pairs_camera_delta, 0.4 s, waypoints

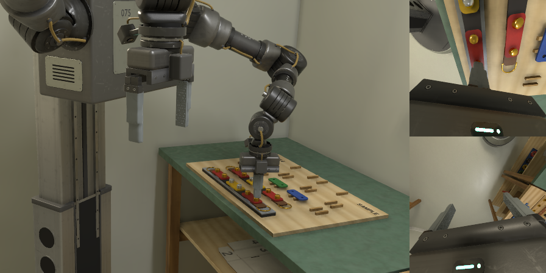R -68 -16 811, -4 96 27, 52 -21 83, 110. L 156 169 1566, -4 96 27, 100 2 7, 0. Base. Camera 627, 5 -96 -27

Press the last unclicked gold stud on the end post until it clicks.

R: position x=+4 y=+0 z=+0 rotation rx=+0.0 ry=-0.1 rz=+0.2 | L: position x=-2 y=+3 z=+3 rotation rx=-0.1 ry=-0.2 rz=+0.5 grip=+1 | base forward=+0 left=+0 turn_left=+0.0
